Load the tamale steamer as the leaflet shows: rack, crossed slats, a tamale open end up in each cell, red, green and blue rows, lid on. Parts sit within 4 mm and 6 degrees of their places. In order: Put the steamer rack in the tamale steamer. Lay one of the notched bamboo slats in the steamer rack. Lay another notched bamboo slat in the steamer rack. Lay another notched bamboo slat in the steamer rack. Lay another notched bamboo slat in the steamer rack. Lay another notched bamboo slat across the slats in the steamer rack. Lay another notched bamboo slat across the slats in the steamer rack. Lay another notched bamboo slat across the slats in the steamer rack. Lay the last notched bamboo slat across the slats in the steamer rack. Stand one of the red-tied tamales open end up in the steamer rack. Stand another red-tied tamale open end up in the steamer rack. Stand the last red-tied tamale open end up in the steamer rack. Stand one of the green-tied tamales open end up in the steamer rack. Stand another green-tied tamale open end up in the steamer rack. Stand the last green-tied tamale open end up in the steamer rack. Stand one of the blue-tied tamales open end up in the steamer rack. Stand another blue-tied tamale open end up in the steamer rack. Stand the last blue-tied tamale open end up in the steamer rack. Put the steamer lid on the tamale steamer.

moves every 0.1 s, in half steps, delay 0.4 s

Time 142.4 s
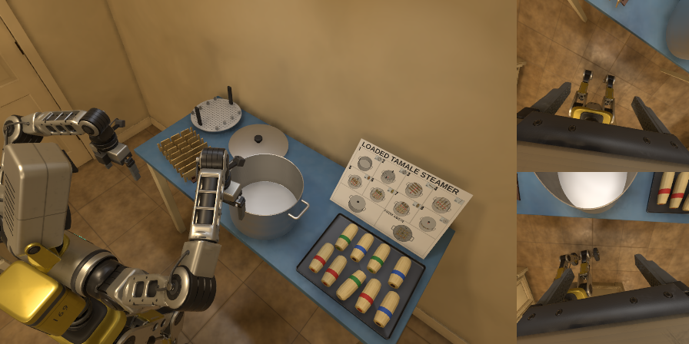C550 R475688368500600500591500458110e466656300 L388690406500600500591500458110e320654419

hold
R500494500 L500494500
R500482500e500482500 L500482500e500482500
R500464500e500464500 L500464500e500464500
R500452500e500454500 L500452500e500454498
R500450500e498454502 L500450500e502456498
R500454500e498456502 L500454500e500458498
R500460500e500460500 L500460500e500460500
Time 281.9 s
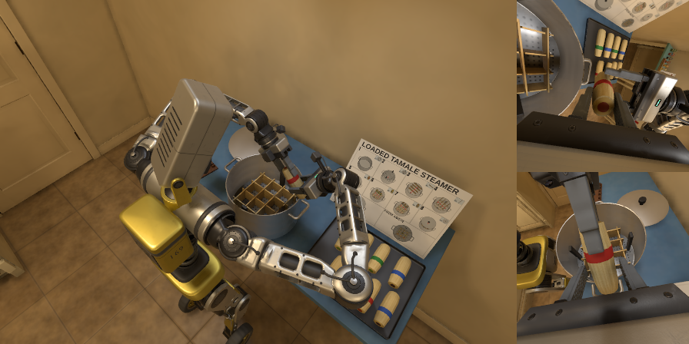C550 R532706405446570546565500576058e555676308 L528699408553571454554430454036e439662474

R549556437507458459500 L448510518539536498500
R547560441506454454500 L453510516543544499500
R545560441506450454500 L455508517543548499500
R545558441503448456500 L455508515540548501500
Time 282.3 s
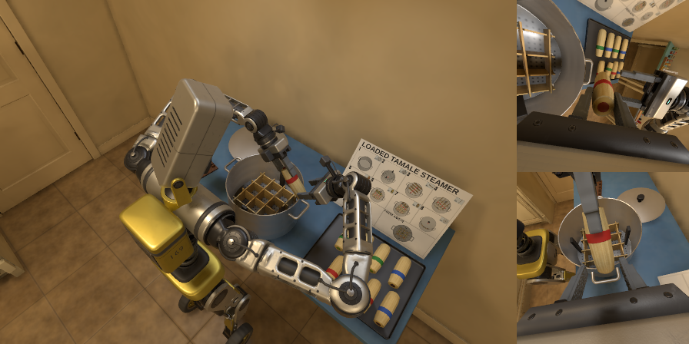C550 R541706394449574545559492580058e551679300 L525699409551574456550433445036e437661475

R542558442501446458500 L453510516538548504500
R542556442498446461500 L453510516535550506500e497484493
R544556443496444463500 L455508515533552508500e499484494
R544556443494442464500 L455508517533554510500e501488494
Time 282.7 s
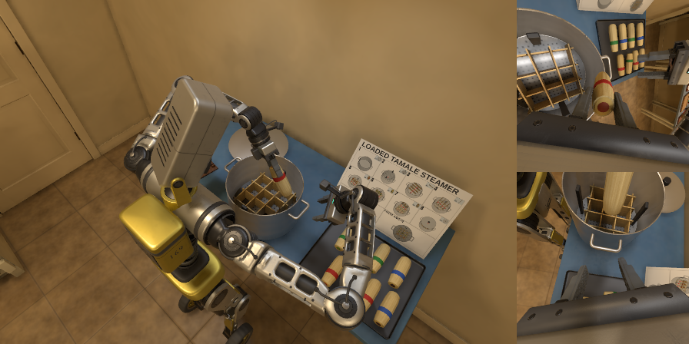C550 R550717383460585534528476593055e549682296 L515701413540585465530452417036e435659475

R542560444492442466500 L453506516531554511500e503490494
R539564448491440470500 L453506516529556511500e503492494
R534570457489440472500 L453506516526556515500e505494495
R528578466486444475500 L455506517524554516500e505494495
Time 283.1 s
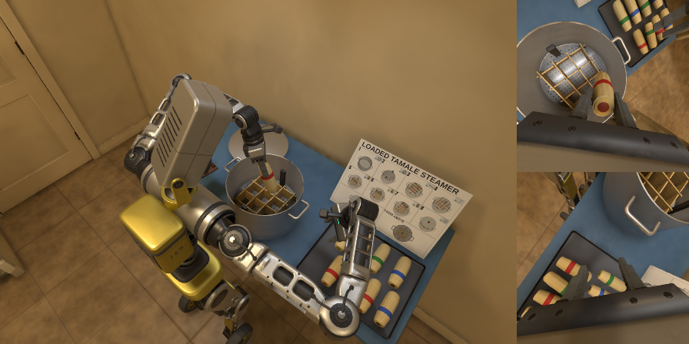C550 R561731369478596519475476594055e545685291 L504704417524595479492480402036e435655473

R518582479489460482500 L455506517518548515500
R508576491493480491500 L457506515514538513500
R500552498499492496500 L468504511507522507500
R500526500 L481502505
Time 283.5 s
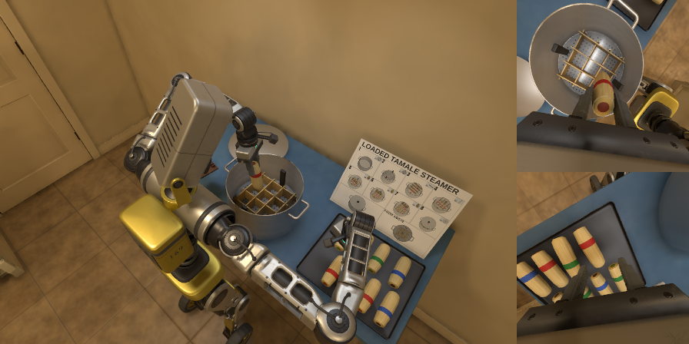C550 R568743359492599507438490578055e544686289 L495705420510599491458496410036e435654473

hold
L498500500
R500500500
hold
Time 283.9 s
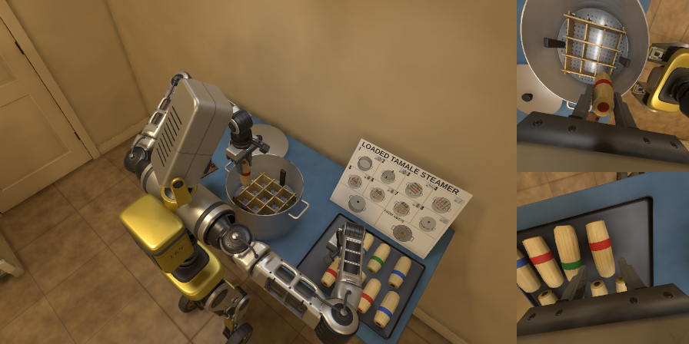C550 R570758356500600500423500564055e545686291 L486706423500600500434500425036e434654473

R500504500 L500504500
R500520500 L500534500500498502500
R498538500 L502566498499498504500
R498542502 L502584498499500504500e517536507
R500538502 L500586500e513536506
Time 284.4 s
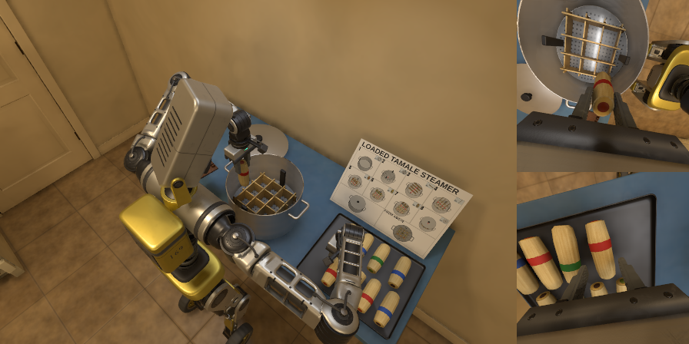C550 R570760356500600500423500564055e545686291 L485706423500600499434500425036e434654474

R500528500 L498574500e509530506
R500520500500500500496 L500560500e510528504
R500510500 L500554500
R500504500500500500496 L500556500
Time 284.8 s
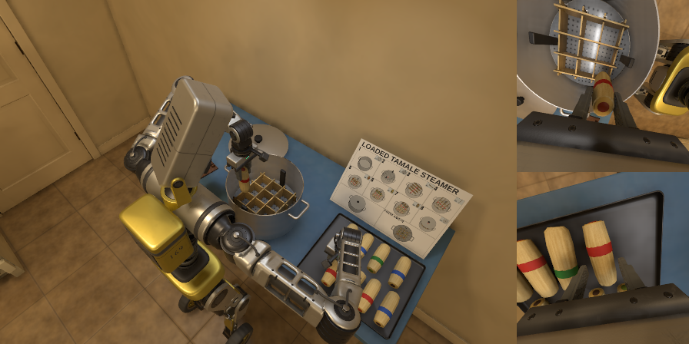C550 R570767356500600500423500564055e547686293 L486721423498600499434498425036e437662475

L500548500
R500500500500500500496 L500536500
L500524500
R500500500500500500496 L500518500
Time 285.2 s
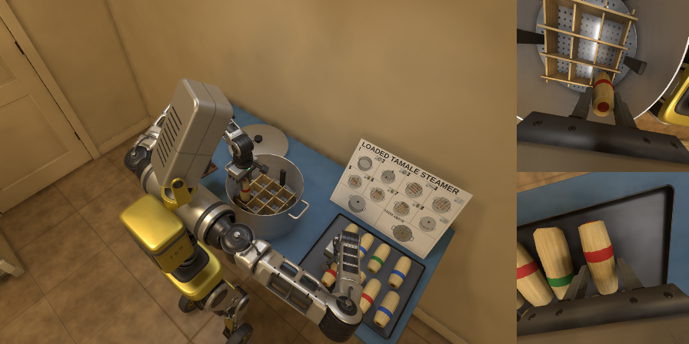C550 R570771356500600500423500564051e547686294 L486733423498600499434498424036e438667476

L500510500
hold
R500500500500500500496 L500500500500500500510
L500500500500500500507
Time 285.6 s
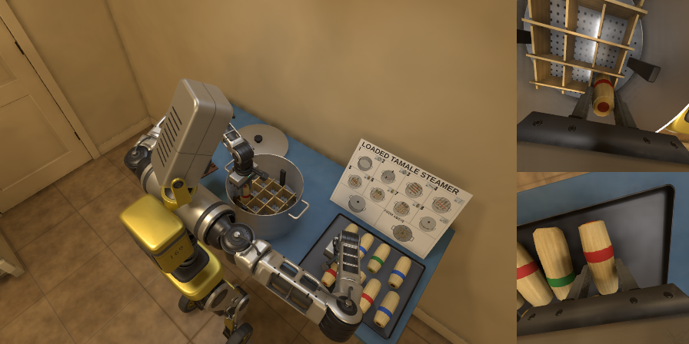C550 R570771356500600500423500564043e548686294 L485742423498600499434498424036e440672476

R500500500500500500506
hold
hold
hold
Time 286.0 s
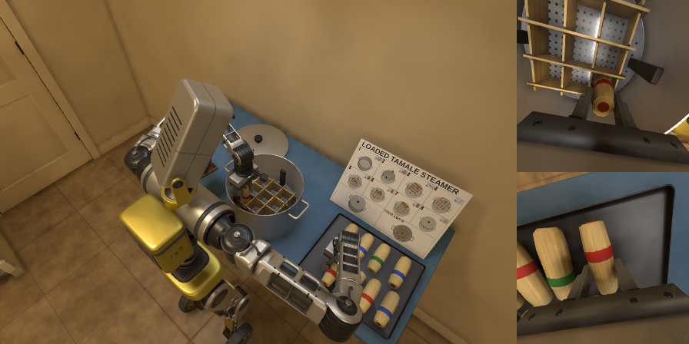C550 R570771356500600500423500564041e548686294 L486743423498600499434498425046e440672476

R500472500 L500478500
R500444500500502500500 L500452500
R495416505503512505500 L502426498497510495500
R487404514508526512500 L507414497491522490500e471462505
R477406529511542518500 L513420496489540482500
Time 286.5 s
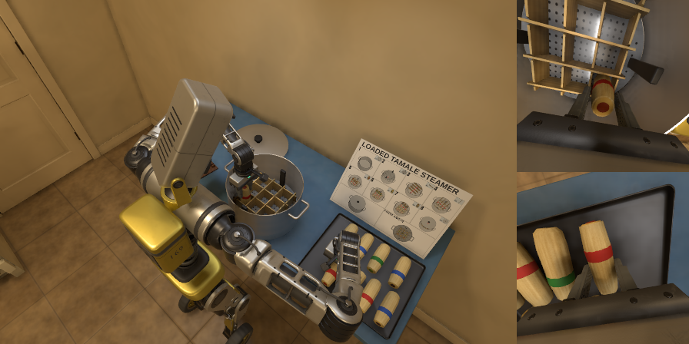C550 R570771356500600500423500564041e548686294 L485743423498600499434498425043e440672476

R466418543512554524500 L521436493486554475517
R456430555511558528500 L528446493487560471500
R451438563509558532500 L534450492489560468500
R449442564506558534500 L540454489492560464500
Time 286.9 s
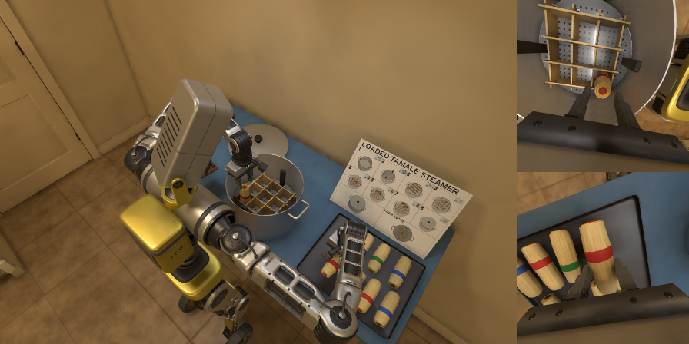C550 R568752358495600505433493574041e544686290 L487727423503600495426499433043e436666477

R450442567506558536500 L545456487494558463500
R448442566504556537500 L547458488496556461500e495518505
R449440564499554540500 L549458488501556458500e497520506
R449440564497552542500e516482525 L549458488503554456500e502522502
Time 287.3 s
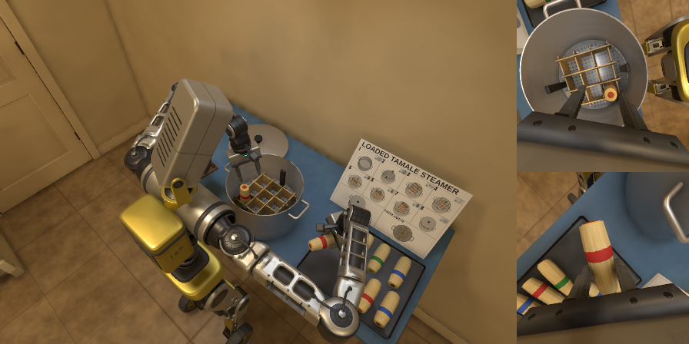C550 R559737370479596518473477593041e546685292 L493715421520596481405514470060e430667480

R451440565497552544500e514480525 L549458488504552454500e504524503
R451440565495550544500e514480525 L548458490506550452500
R451442563492546545500 L548458490508546453500
R454444557493538539500 L553454489508534463500
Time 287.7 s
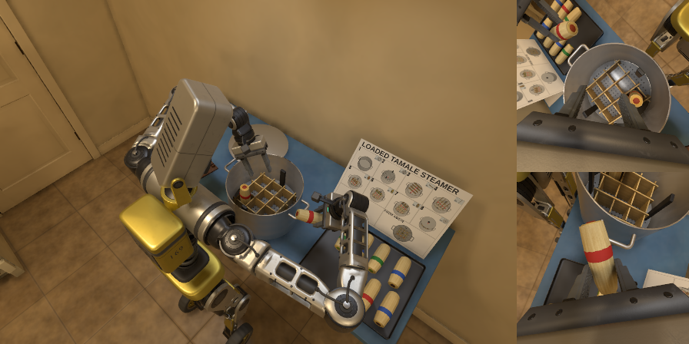C550 R548725384463587531520475595041e549683297 L503705418537587468410542510060e429672481

R461452550495526530500 L553452489506522475500
R474468534497514516500 L538464490504512487500
R487484518 L521482495
R495492505 L508494499
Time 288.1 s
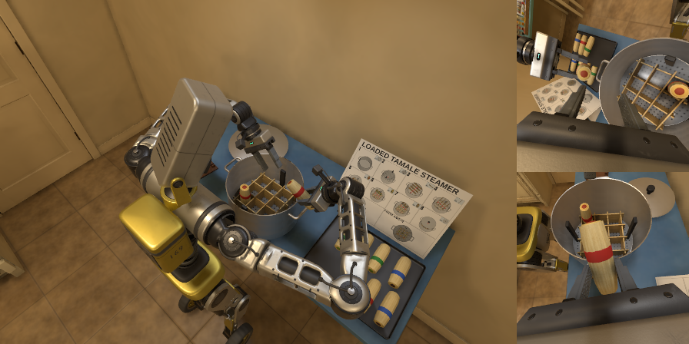C550 R537712398450575543558492581041e553678303 L514696416551574456438567541060e430677481

hold
hold
R500500500
L502502498
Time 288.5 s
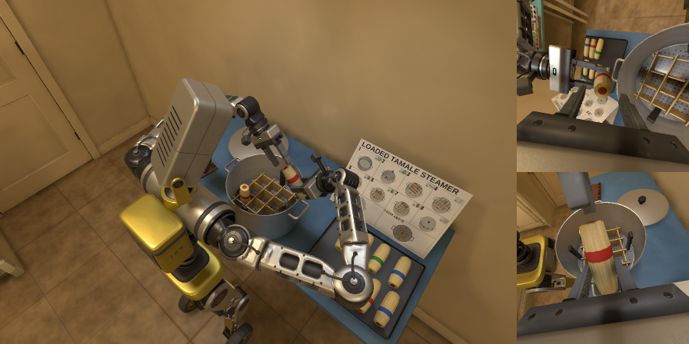C550 R532706405447571546566500576041e555676308 L521690414553571454447570547060e437676479

L512516490
L524530480
L526534476
L524530480
L517522485
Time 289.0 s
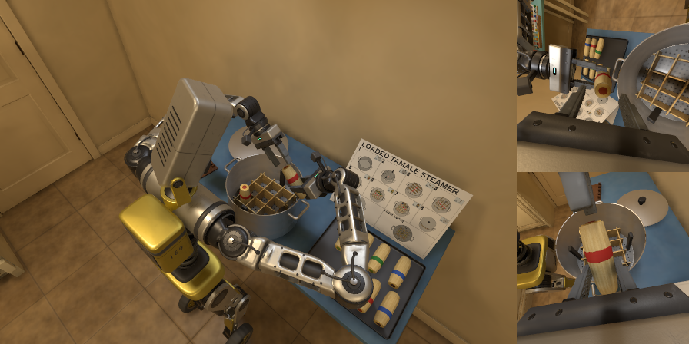C550 R532706405447571547565500576041e555676308 L522690414553571454447571547060e437676479

L510514490
L505508495
hold
hold
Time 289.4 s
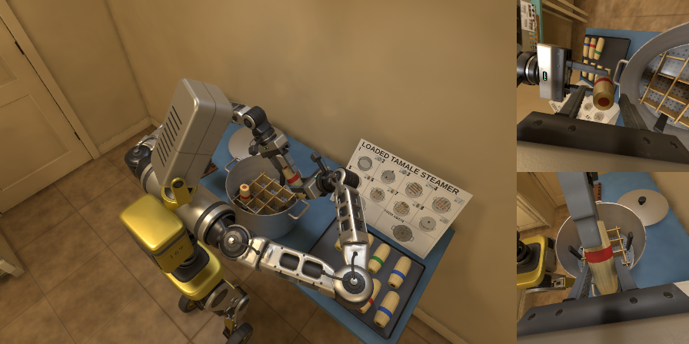C550 R532706405447571546565500576041e555676308 L527697409553571454447570547060e442679476

L500500500500500500496
hold
L500500500500500500496
hold
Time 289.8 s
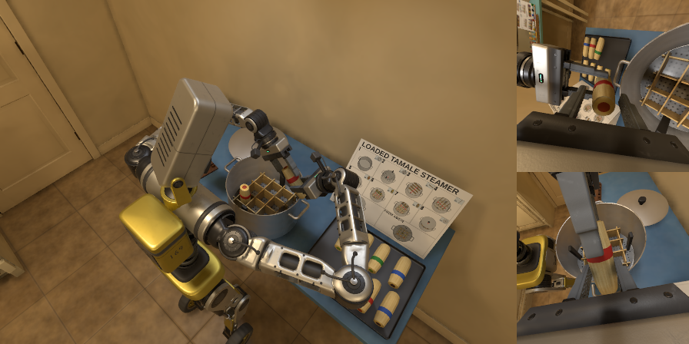C550 R532706405447571546565500576041e555676308 L528698408553571454447571547060e443680475

L500500500500500500496
hold
L500500500500500500496
hold
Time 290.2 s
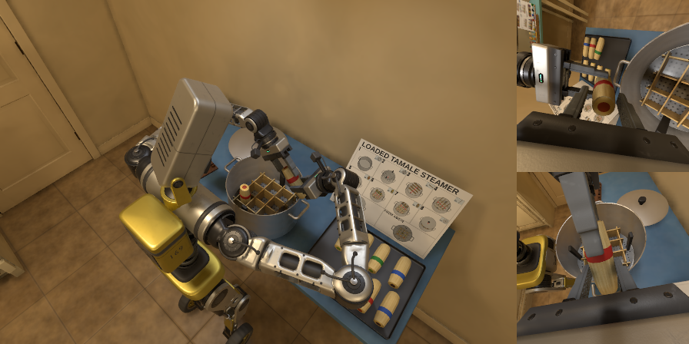C550 R532706405447571546565500576041e555676308 L528698408553571454447571547053e443680475

L500500500500500500496
hold
L500500500500500500496
hold
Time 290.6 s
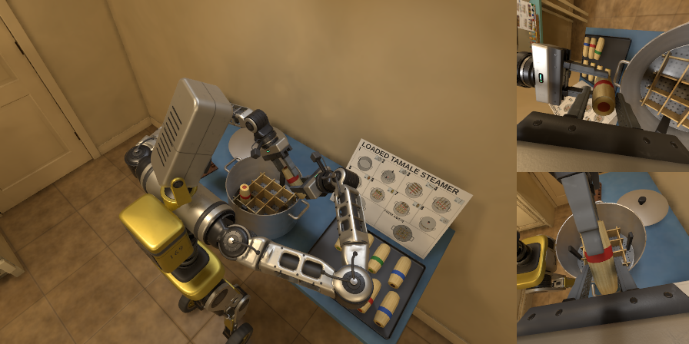C550 R532706405447571546565500576041e555676308 L528699408553571454447571547045e443680475

L500498500500500500496
hold
R500500500500500500517 L500498500500500500496
hold
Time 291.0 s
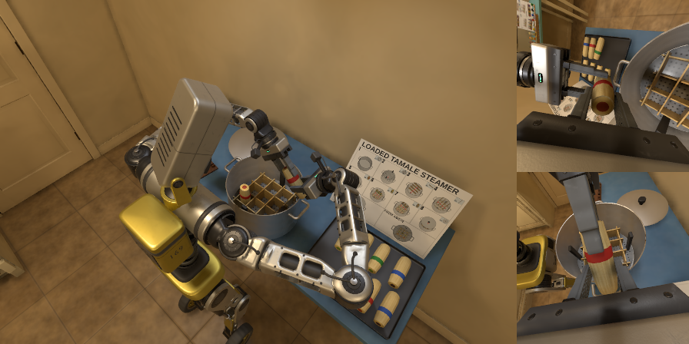C550 R532706405447571546565500576041e555676308 L528699408553571454447570547038e443680475

L500500500500500500506
hold
hold
L500498500498500498506
hold
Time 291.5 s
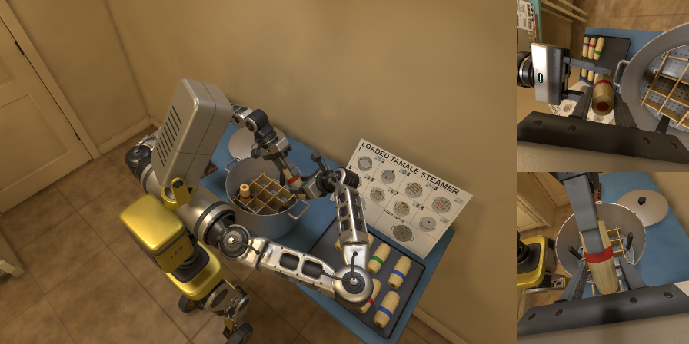C550 R532706405447571547565500576058e555676308 L528699408553571454446570547036e443679475

L500500500500500500500
hold
R505498497
R524484478 L498498500
R546472457500498498500 L496498499500496502500
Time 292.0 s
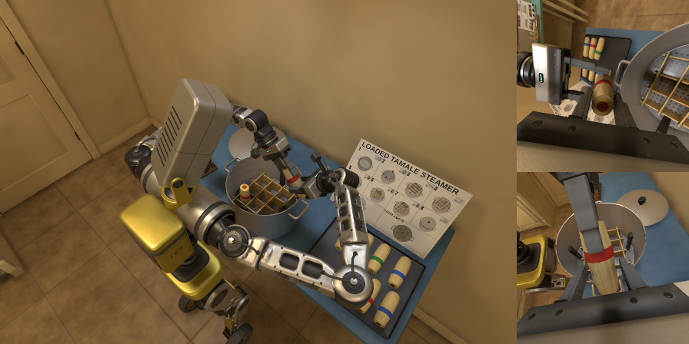C550 R532706405447571547565500576058e555676308 L528699408553571454447571547036e443680475

R559494439502490488500 L482504501495482517500e494476501
R565526430504480478500 L464510506492468533500
R567546426507470469500 L458510507491458543500
R567554426507460461496 L460512507492452547500
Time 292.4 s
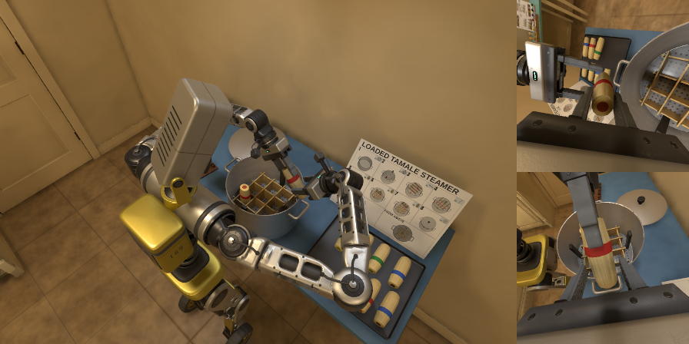C550 R537703400447571546565499576058e554677304 L527698408553571454446570546036e443679475

R567558426505454456500 L463512506494448546500
R567558426505454458496 L462510508497446544500
R567558426503452460500 L461508505499446540500
R567558426500450462500 L463508506502444539500e505456483
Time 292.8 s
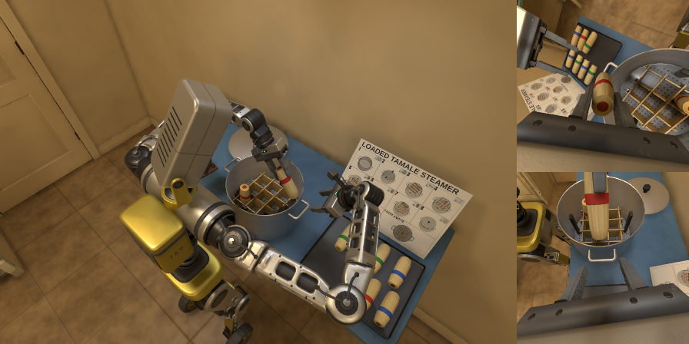C550 R549709386453578541550485585058e550680299 L520701409544581462421555526036e442673475

R567556428498450463500 L462510508504440537500e505456481
R565556426498448465500 L462508508506440536500e508460479
R567556426495446467500 L460508507509440532500e508464479
R567554426493446468497 L460506507511440530500e506464479
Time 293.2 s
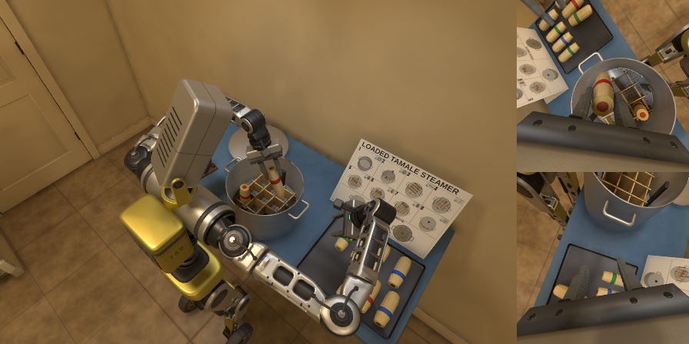C550 R564722370466589529511473596050e547684293 L512703411529593476404527489036e444665472

R567554428491446470500 L462506508512442526506e506468479
R567554428489446472500 L464506506513450520500e503472482
R565556428488448476500e493508495 L471506505508470514500
R560560435488452478500e494508497 L479504503503488507500
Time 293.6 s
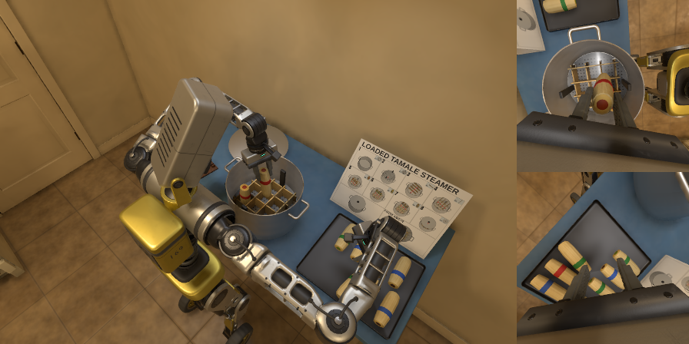C550 R578734354480597517467478592050e544685290 L504705413512599491415505448036e445657468

R542570456491466484500e498506502 L488502502
R522572479495482491500
R507554493 L500498500
R500530498
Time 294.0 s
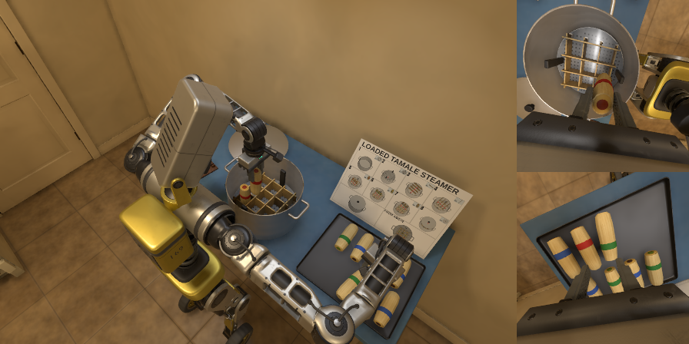C550 R594748337496600502429496570047e542687288 L496707414500600500434500425035e445651465

R500512502
hold
hold
hold
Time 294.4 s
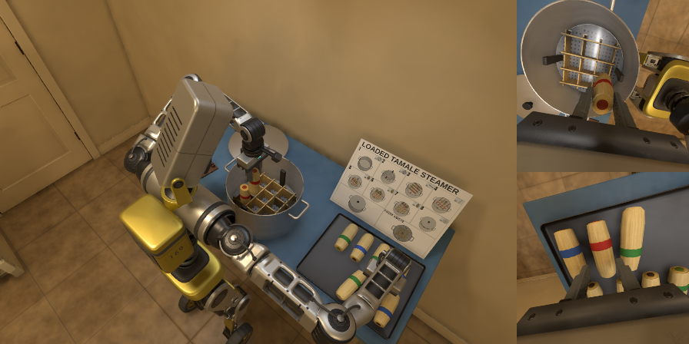C550 R597759334500600500423500564047e543687289 L496706414499600500434499425035e445651465

R498518502 L502534498501498496500
R497538504 L502568498501498492500
R500544502 L502586500501500494500
R500538500 L502584500e513532506
R498530500 L500574498e514526502
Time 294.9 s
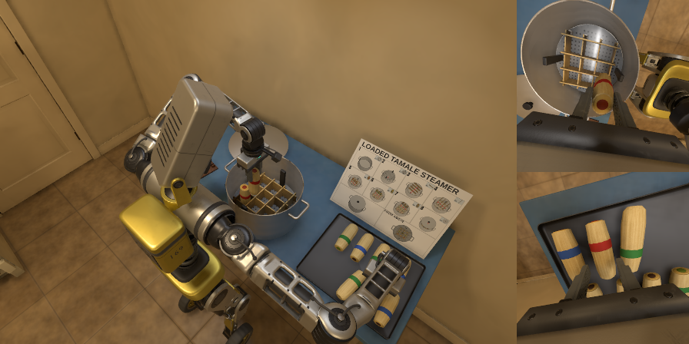C550 R597760334500600500423500564047e543687289 L496707414500600500434500425035e445652465

R500522500500500500496 L498560500
L498556500
R500504500500500500496 L500556500
L500546500
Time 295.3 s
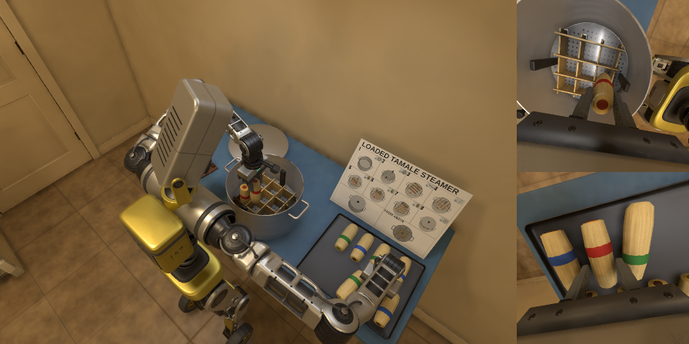C550 R596769335500600500423500564047e545687291 L496725414503600500435502424035e448659467

R498502500500500500496 L500534500
L500526500
R498502500500500500496 L500520500
L500510500
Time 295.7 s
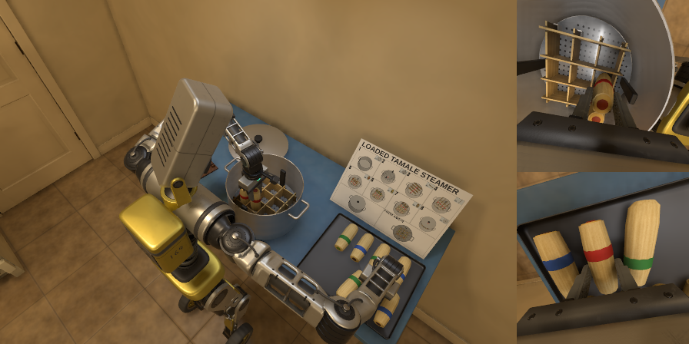C550 R596771335500600500423500564042e546686292 L496736414503600500435503424035e450664467

hold
hold
L500504500500500500510
L500504500500500500507
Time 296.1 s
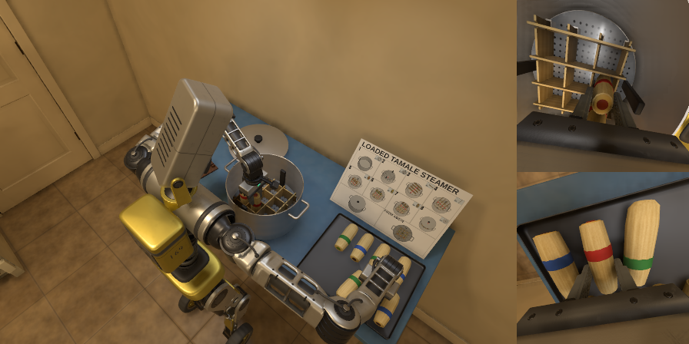C550 R596771335500600500423500564041e546686292 L496742414503600501435503424035e451667467

hold
hold
hold
hold
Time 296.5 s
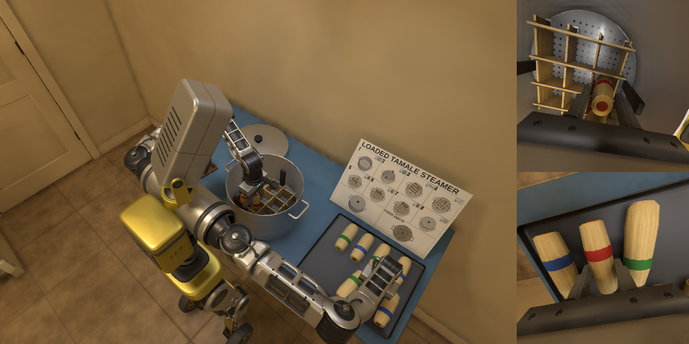C550 R596771335500600500423500564041e546686292 L496743414504600501435503424044e451667467

R500474498 L502478500
R500446502 L502454500500502500500
R489420514504508503500 L502428500499510496500e481464503
R473410530507518507500 L506418499493522491500e472464507
R453420551510534514500 L512428498491540484500
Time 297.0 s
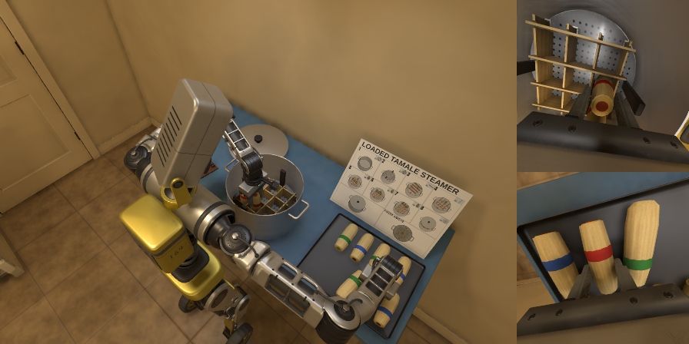C550 R596771335500600500423500564041e546686292 L496743414504600501435503424042e451667467

R436438568510546522500 L518446499489554480518
R430446577510552526500 L524456500488560474500
R428446579509552528500 L529458499491560470500
R428446579509552528500 L531458499493558468500
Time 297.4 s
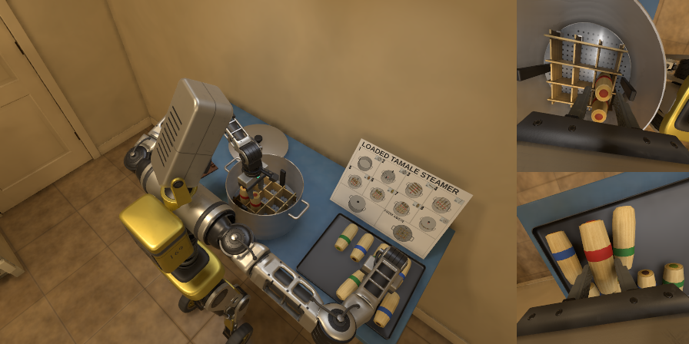C550 R593756338498600503428497569041e542687288 L497729414507600498429504430042e447661468

R428446577507552530500 L531458499495558467500e477520518
R428444579505552533500 L530456501498558463500e475518518
R428444579504550535500 L530456501500556462500
R430444579502550535500 L530456501503554460500
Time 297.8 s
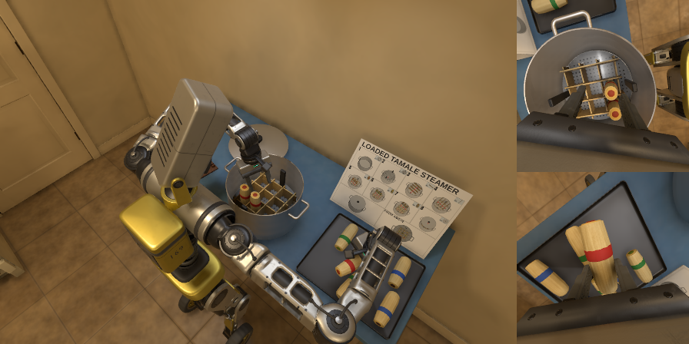C550 R579743353484598513459481589041e543686289 L502718413522596484408515465060e440664474

R430444579500548536500 L530456501505552458500
R428444577497546540500 L531454499508550455500
R428444577495546542500 L530454501508546455500
R430444577495544542500 L534448504506536463500
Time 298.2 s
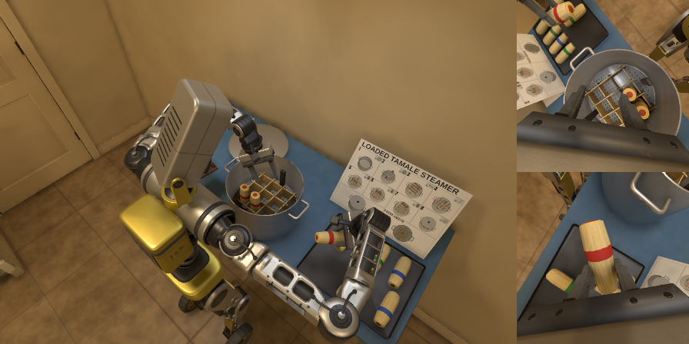C550 R562730372468591528506473596041e547684293 L509708413538587468410543509060e435670479

R430444575493542541500e519478534 L536444504506524475500e509496495
R435448570494532535500e518474536 L526458500504512487500e514486492
R445452562496522524500e516476537 L514476500e509490495
R462468542498512514500e511484528 L506490501e504498499
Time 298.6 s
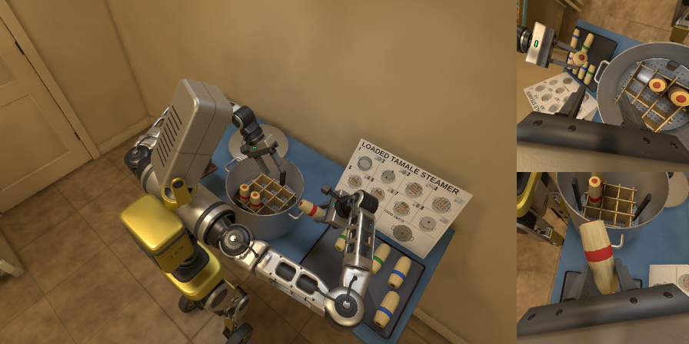C550 R548719386456582537541481589041e550682298 L515699413550576458433564538060e433675480

R480482523 Le500498500
R494492509502502502500 L500500500500500500500
R499498504
hold
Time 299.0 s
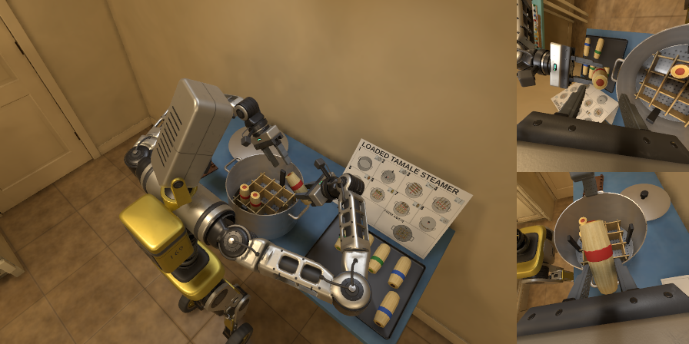C550 R533707403447572545565499576041e555676307 L521690414554571454446571546060e435673479

hold
L512518490
L524532480
L526536476
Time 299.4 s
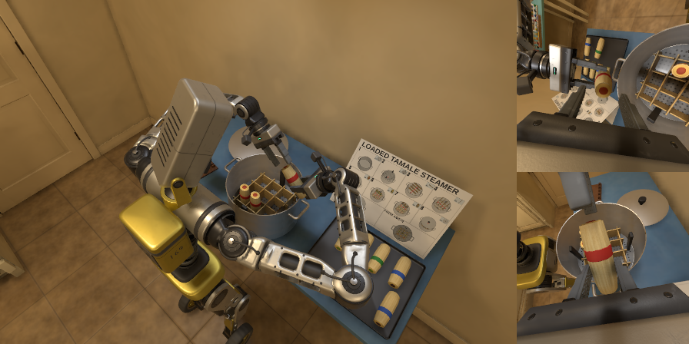C550 R532706405446571546566500575041e555676308 L521690414554571454447571546060e435673479

L524530480
L516522487
L510514490
L505508495
